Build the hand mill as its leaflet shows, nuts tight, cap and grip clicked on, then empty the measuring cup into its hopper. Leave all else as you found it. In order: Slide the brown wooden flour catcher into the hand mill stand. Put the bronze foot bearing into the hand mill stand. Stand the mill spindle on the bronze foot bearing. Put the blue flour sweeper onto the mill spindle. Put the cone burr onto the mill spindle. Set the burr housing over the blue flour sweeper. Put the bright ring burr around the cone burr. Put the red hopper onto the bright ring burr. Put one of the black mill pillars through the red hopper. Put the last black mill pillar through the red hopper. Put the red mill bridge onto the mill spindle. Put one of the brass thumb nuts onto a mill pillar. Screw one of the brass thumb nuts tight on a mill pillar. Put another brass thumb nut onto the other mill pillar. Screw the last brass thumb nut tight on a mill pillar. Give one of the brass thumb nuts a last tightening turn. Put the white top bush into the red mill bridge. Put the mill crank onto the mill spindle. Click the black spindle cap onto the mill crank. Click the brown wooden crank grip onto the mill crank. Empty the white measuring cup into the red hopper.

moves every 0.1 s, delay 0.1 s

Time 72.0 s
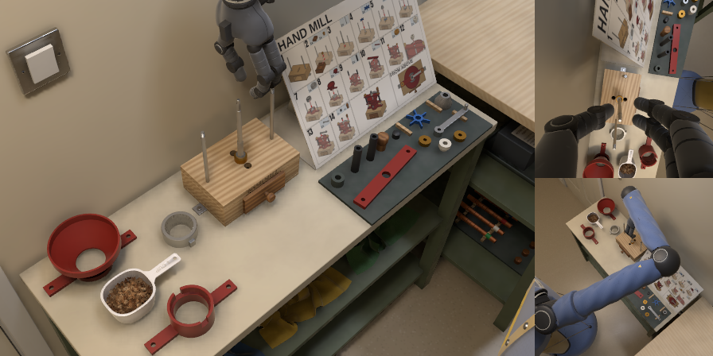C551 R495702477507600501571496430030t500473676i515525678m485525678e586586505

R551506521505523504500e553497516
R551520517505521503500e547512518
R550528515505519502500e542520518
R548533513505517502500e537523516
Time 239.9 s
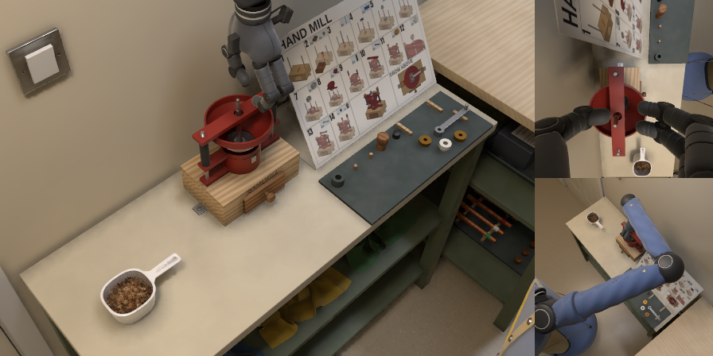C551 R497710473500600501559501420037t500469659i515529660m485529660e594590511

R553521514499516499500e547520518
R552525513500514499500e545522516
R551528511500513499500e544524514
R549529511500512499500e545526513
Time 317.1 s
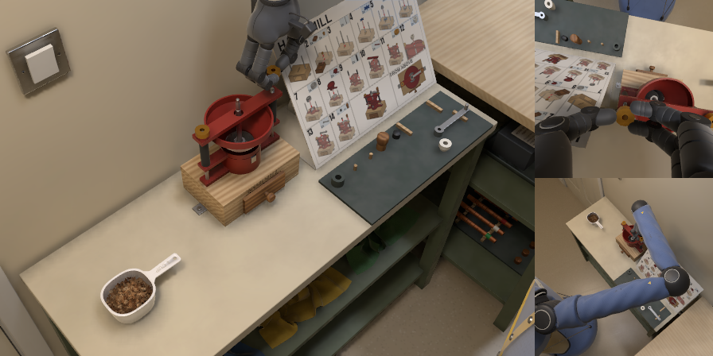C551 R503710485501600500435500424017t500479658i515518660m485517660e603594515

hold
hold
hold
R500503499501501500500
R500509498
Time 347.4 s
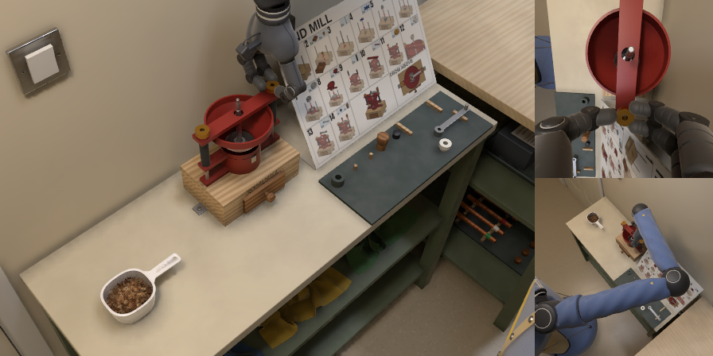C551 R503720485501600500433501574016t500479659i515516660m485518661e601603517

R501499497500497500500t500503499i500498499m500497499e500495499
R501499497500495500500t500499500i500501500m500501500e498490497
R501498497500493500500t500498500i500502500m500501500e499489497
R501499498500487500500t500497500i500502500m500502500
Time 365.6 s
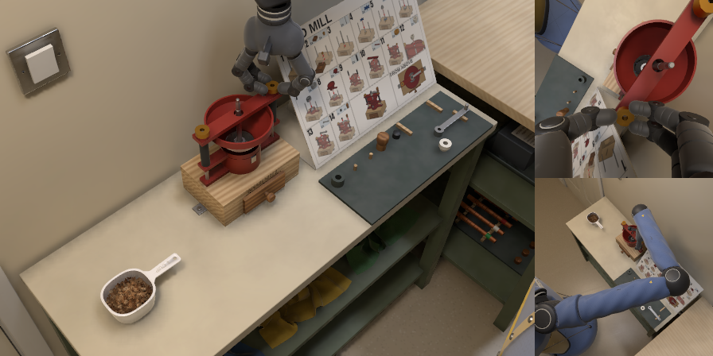C551 R503720485500600500407500538016t500479658i515516660m485518661e601601516

R501498497500529500500
hold
R501498497
hold
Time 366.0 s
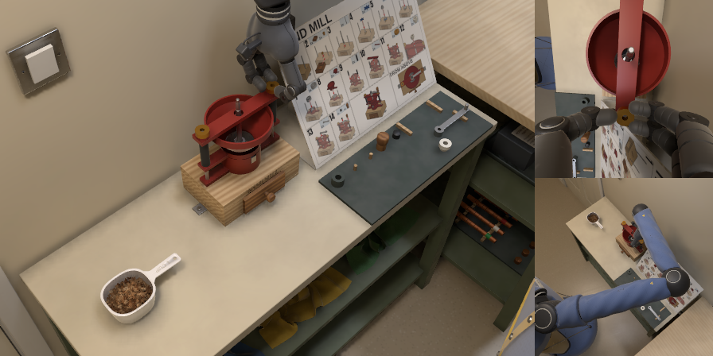C551 R503720485500600499433501574016t500479658i515516660m485518660e601603517

R501498498500500500500
hold
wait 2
R501498497501498500500t500506497i500494497m500492496
R501498497501497500500t500503499i500497499m500496499
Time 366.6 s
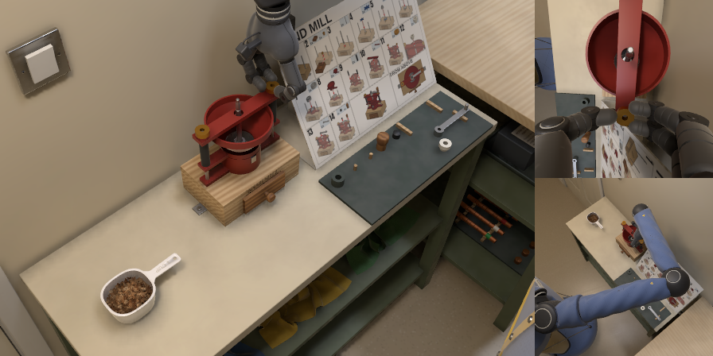C551 R503720485500600499433501574016t500479658i515516660m485518660e601603517

R501498497500495500500t500499500i500501500m500501500
R501498497500492500500t500498500i500502500m500502500
R501499498500486500500t500497500i500503500m500503500
R501499498501479500500t500496500i500503500m500503500
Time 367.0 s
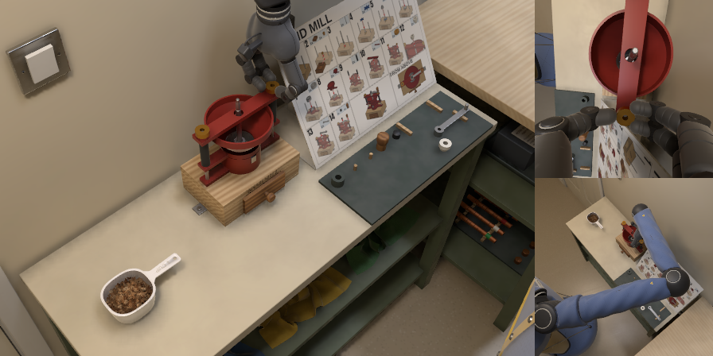C551 R503720485501600499428501570019t500478659i515518660m485520661e601602517

R501499499501467500500t500497500i500505499m500504499e498495498
R500498499500457500500
R500498499500453500500i500503500e499493498
R501499500500452500500
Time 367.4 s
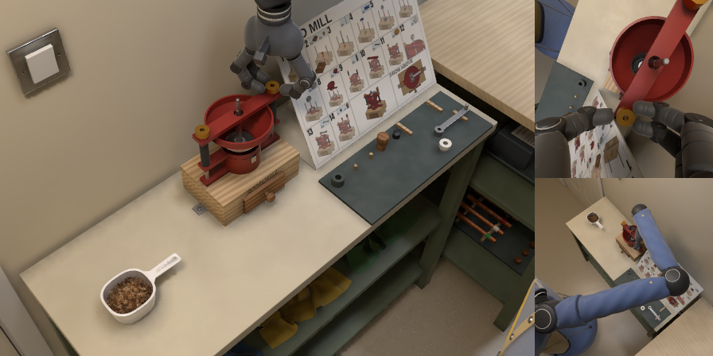C551 R503720485500600500405500530027t500474659i515523660m485524660e601600516

R500498500500452500500m500499500e498492497
R500499499500452500500t500501500m500499500
R500498499500452500500e496492496
R500498500500452500500
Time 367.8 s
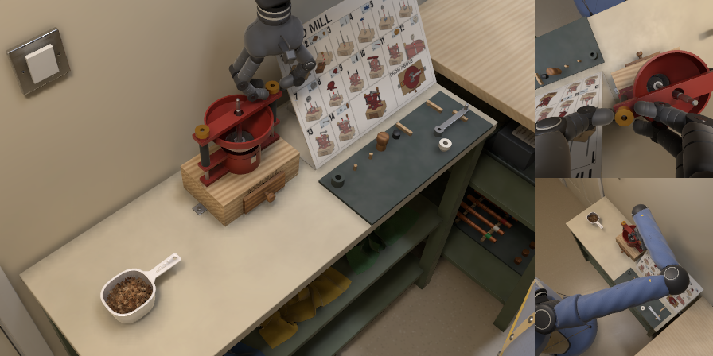C551 R503720485500600500409500460028t500474659i515524660m485524660e601596515

R499498499500454500500
R500499499500469500500e497494497
R500498499500487500500
hold
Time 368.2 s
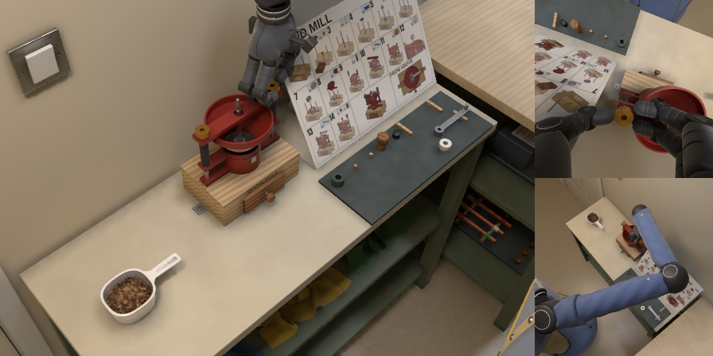C551 R503720485500600499449500414027t500475659i515524660m485524660e600593513

hold
R500499498501502500500t500502500i500497500m500498500
R500499498501503500500t500505500i500495500m500495500
R500498498500503500500i500495500
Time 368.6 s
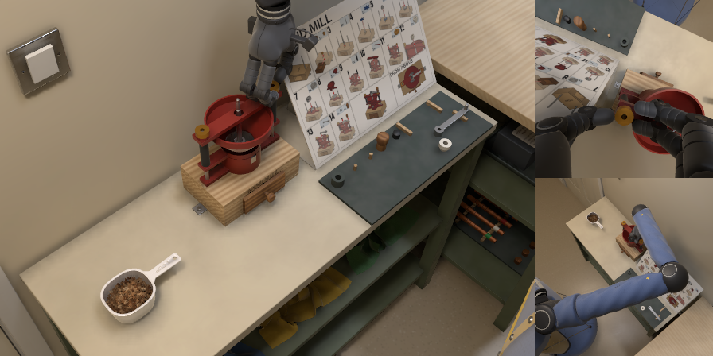C551 R503720485500600500451500413026t500475659i515524660m485524660e600592513

R501498499500504500500t500499500i500495500m500495500
R501498498500507500500i500495500m500495500
R500499498500510500500t500500499i500499500m500499500
R500499498500514500500t500505498i500499499m500499499
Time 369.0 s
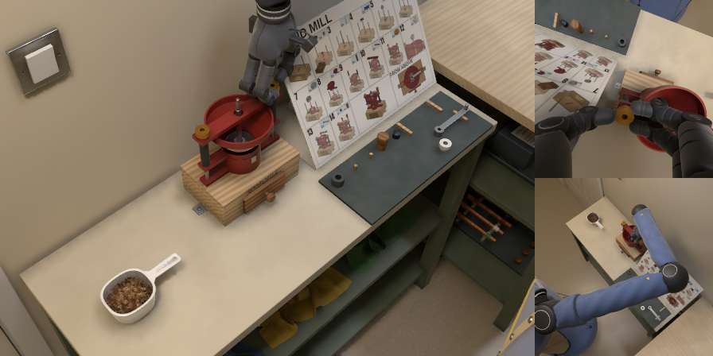C551 R503720485500600500445500417020t500476659i515518660m485518660e600592513

R501499498500520500500t500508497i500497498m500497498
R501498498500532500500
R501498498500543500500t500507497i500496498m500495498e501509503
R501498497501548500500m500495497
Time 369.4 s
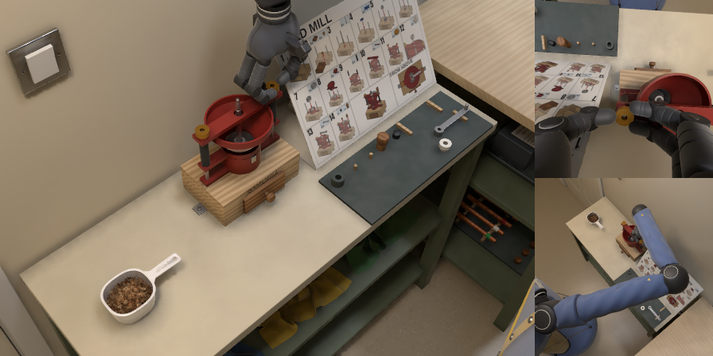C551 R503720485501600499421500438018t500478658i515517660m485518660e600595514

R500498497501549500500t500507497i500495498m500494497
R500498497500549500500t500509496i500494497m500492496e502511504
R500498497500548501500m500492497
R500498497501548500500e501510503
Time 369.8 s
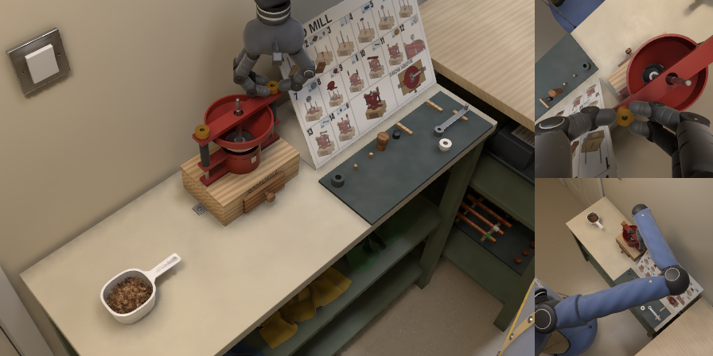C551 R503720485501600500400501506016t500479658i515516659m485518660e601599516

R500498497500549500500
R500498496500543500500e500509502
R500498497500524500500
R500498497501507500500
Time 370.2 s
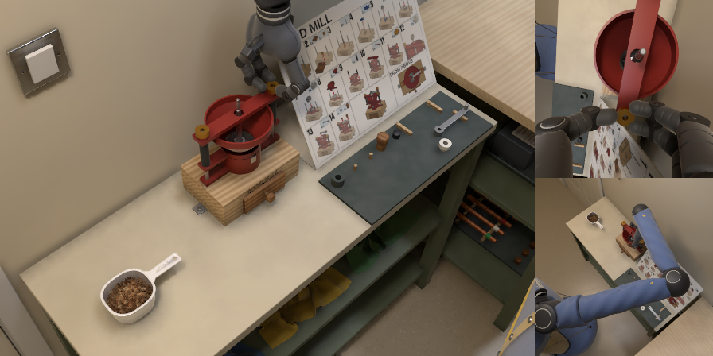C551 R503720485501600499428501569016t500479658i515517659m485518660e601603517

hold
hold
R500498498500500500500
hold
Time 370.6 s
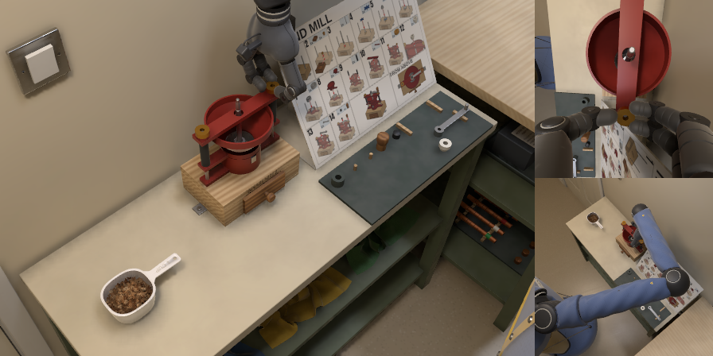C551 R503720485501600500433501574016t500480658i515517659m485519660e601603517

hold
hold
R500498499500500500500
hold
hold
Rt500507497i500494498m500491496
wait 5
R501499498500499500500t500503498i500497499m500496498
R501498497500497500500t500499500i500500501m500500501
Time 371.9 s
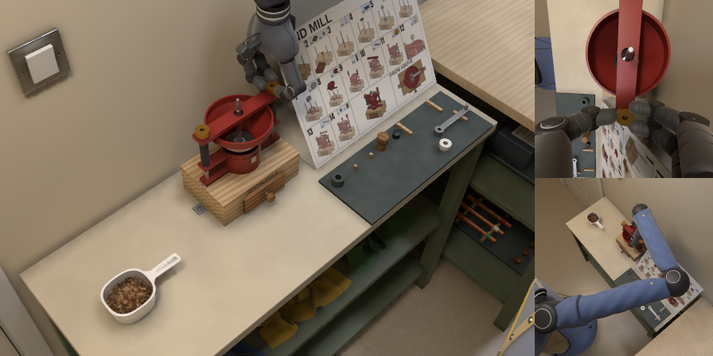C551 R503720485501600499433501574016t500479659i515517660m485518660e601603517

R501498497501495500500t500498500i500502500m500502500
R501499497501492500500t500497500i500503500m500503500
R501499498500487500500t500496500i500503499m500503499
R501499498500480500500t500497500i500505499m500504499
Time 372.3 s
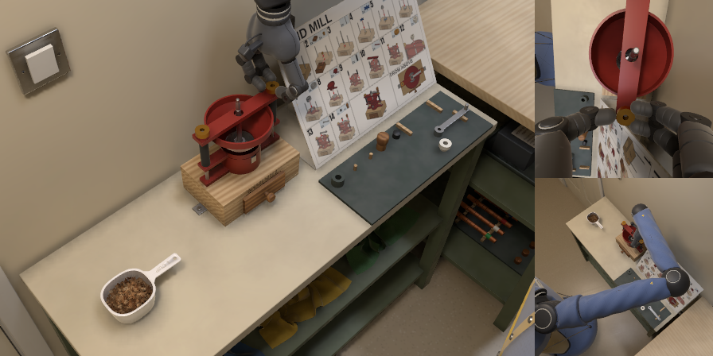C551 R503720485500600500428500569021t500477659i515519661m485521661e601603517

R500498499500468500500t500499500e498495498
R500498499500458500500i500503500m500503500
R500498499500453500500m500501500e499493498
R501499500500452500500
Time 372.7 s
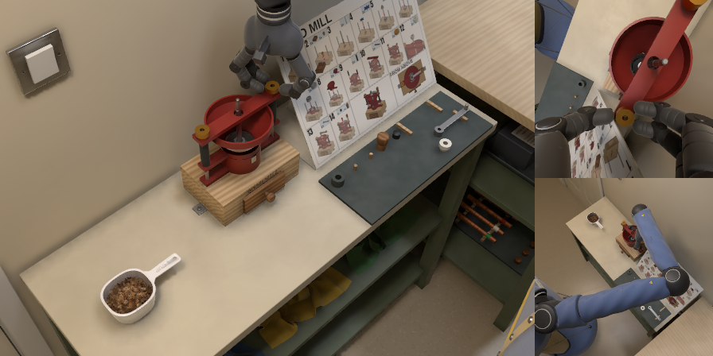C551 R503720485500600500405500530027t500474659i515524660m485524660e601600516

R500498500500452500500m500499500e498492497
R501499500500452500500
R500498499500452500500
R500498499500452500500e496492496
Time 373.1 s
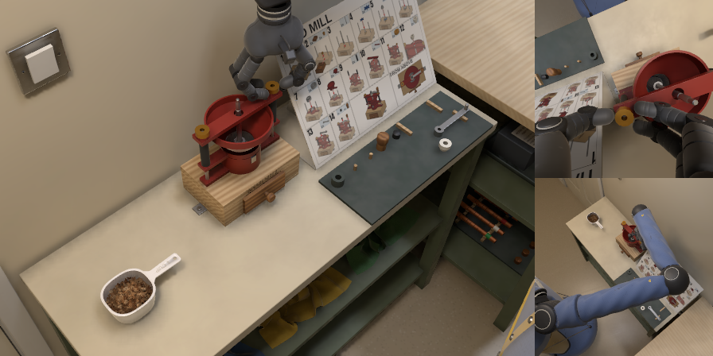C551 R503720485500600499408500460027t500474659i515524660m485524660e601597515

R499498499501453500500
R500498499501469500500
R500498499500488500500
hold
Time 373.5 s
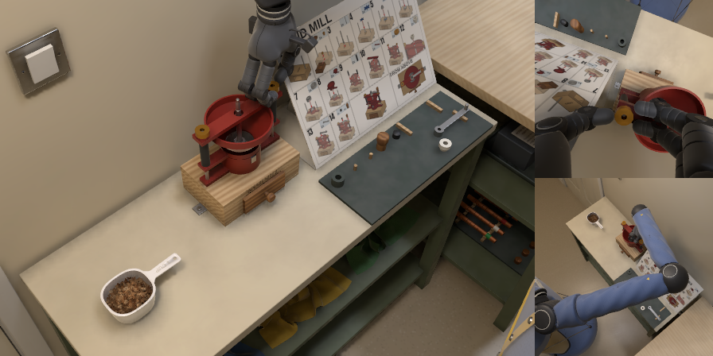C551 R503720485500600500449500414027t500474659i515524660m485524660e600593514

R500499499500500500500
hold
Rt500503500i500498500m500498500
R501498498500501500500t500505500i500495500m500495500
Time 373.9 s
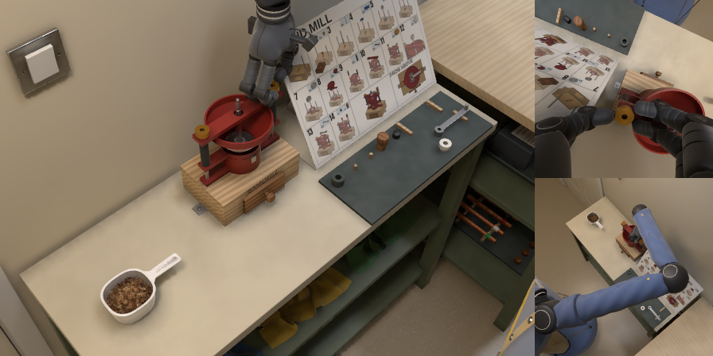C551 R503720485500600500451500413027t500474659i515524660m485524660e600593514

R501498498500502500500
R500498498500503500500t500499500i500495500m500495500
R500499498500504500500i500495500m500495500
R500499498500506500500i500495500m500501500
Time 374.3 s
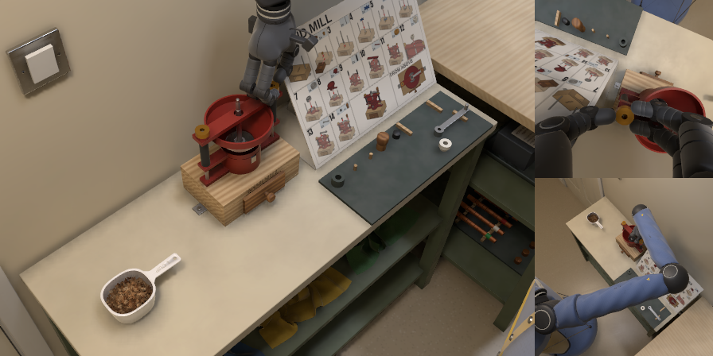C551 R503720485500600499448500414020t500476659i515519660m485519660e600593514

R501498499501508500500t500502499i500500499m500500499
R501498499501513500500t500506497i500499498m500497498e498502500
R501499499500519500500t500508497i500498498m500495498
R501498498500530500500t500506497
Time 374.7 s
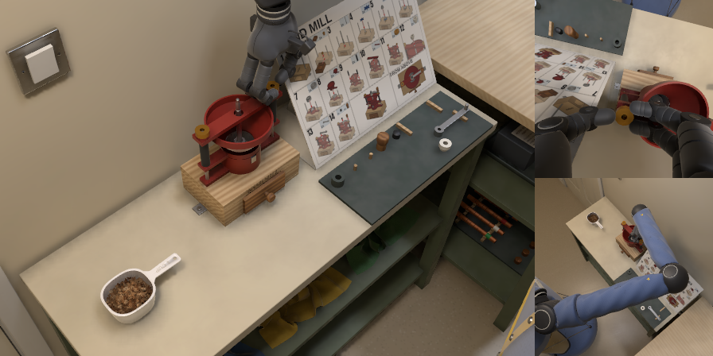C551 R503720485501600500435500424019t500477658i515517659m485518660e600594514

R501498497500541500500t500506497i500496498m500495498e501509503
R501498497500547500500t500506497i500495498
R500498497500548500500t500507497i500495498m500494498e502511504
R501498497500549500500m500494497
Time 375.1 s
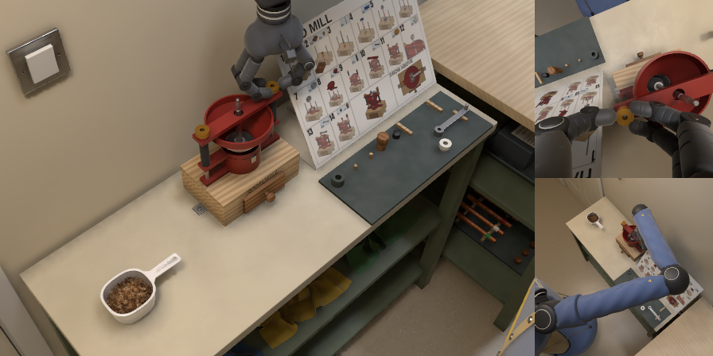C551 R503720485501600499403500475017t500478658i515517659m485518660e601597515

R500498497501549500500t500508496i500493497m500492497e500511503
R500498497501549500500
R500498496500548500500e502509503
R500498496500545501500e501508502
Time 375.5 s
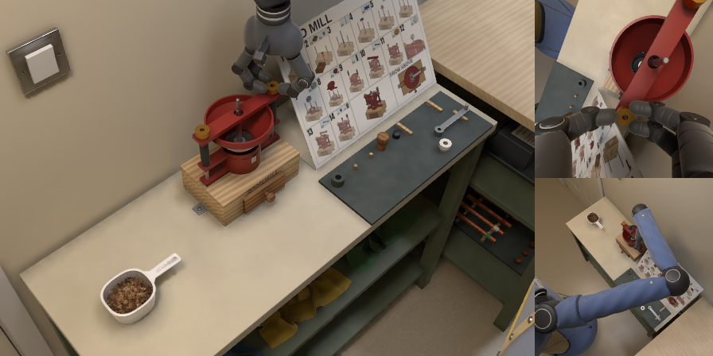C551 R503720485501600500412501547016t500479658i515517660m485518660e601601516

R500498497500528500500
R500498497500510500500
hold
hold
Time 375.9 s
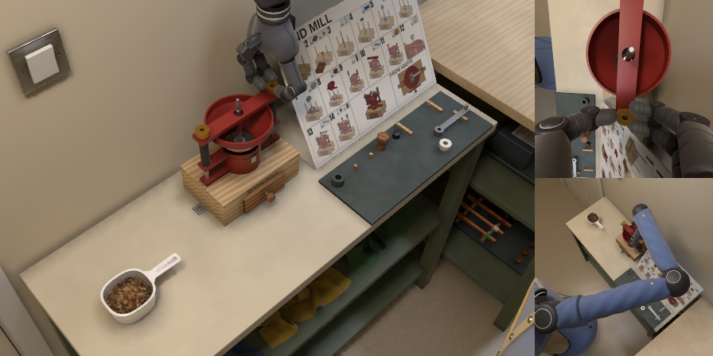C551 R503720485501600499433501574016t500479658i515517660m485518660e601603517

R500498498500500500500
hold
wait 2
R500498498501498500500t500506498
R501498497501496500500t500503499i500497499m500497499
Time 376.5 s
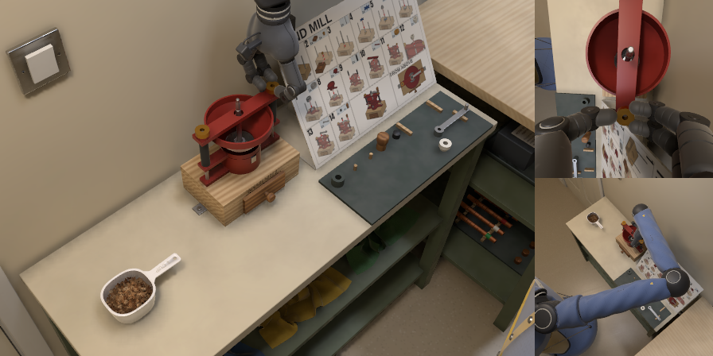C551 R503720485501600499433501574016t500479658i515517660m485518660e601603517

R501498497500495500500t500499500i500501500m500501500
R501498497500492500500t500498500i500502500m500502500
R500499497500486500500t500497500i500503500m500503500
R500499498500479500500t500496500i500503500m500503500
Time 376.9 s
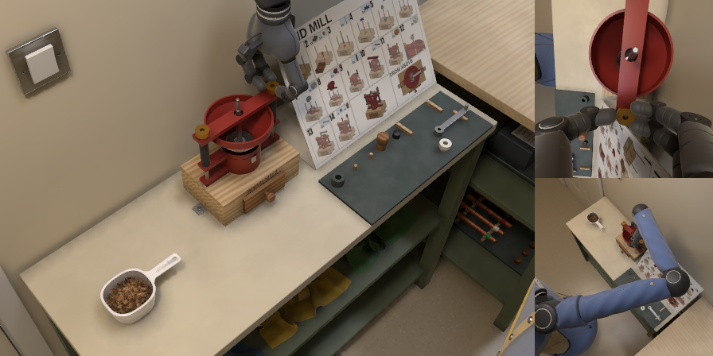C551 R503720485500600499428501569020t500477659i515519660m485520660e602603517

R501499499501468500500t500498500e498495498
R501499499501457500500m500502499
R500498499500452500500i500502500e499493498
R500498500500452500500m500501500
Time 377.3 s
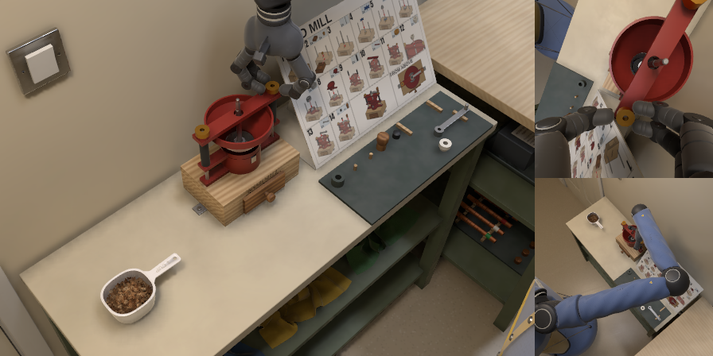C551 R503720484500600500405500530026t500474658i515522660m485523660e601601516

R500498500500452500500e498492497
R501499499500452499500
R500498499500452500500i500501500e498492497
R500498500500453500500
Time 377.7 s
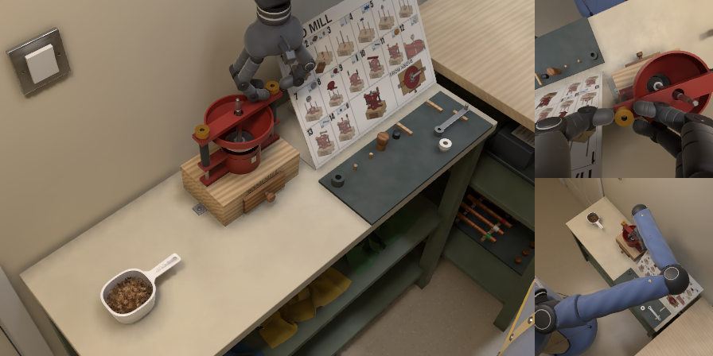C551 R503720485501600500409500459027t500475658i515523660m485524660e600597515

R500498500500454500500
R500499499500468500500e498495498
R500498499500487500500
hold
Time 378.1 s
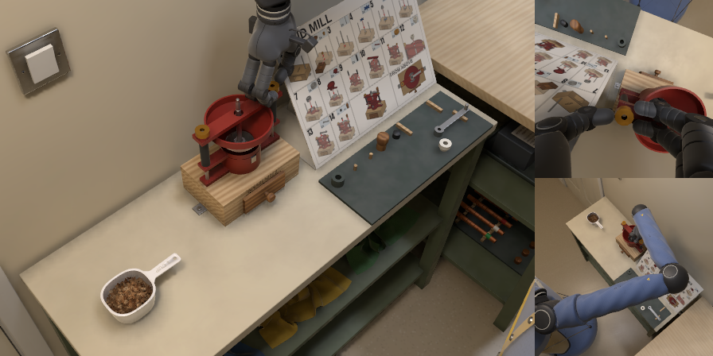C551 R503720485500600500449500414027t500475658i515524660m485524660e600593514

hold
R500499498500501500500t500503500i500497500m500497500
R500499498500502500500t500505500i500494500m500495500
R500499499500504500500m500495500
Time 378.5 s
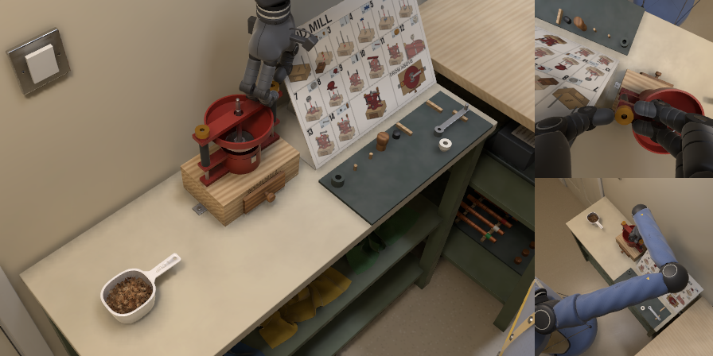C551 R503720485500600499451500413026t500475658i515523660m485524660e600593513

R500498498501505500500t500499500i500494500m500495500
R500498498501507500500i500498500m500495500
R500499498500509500500t500500499i500499499m500500499
R501499498500514500500t500504498i500498498m500499499
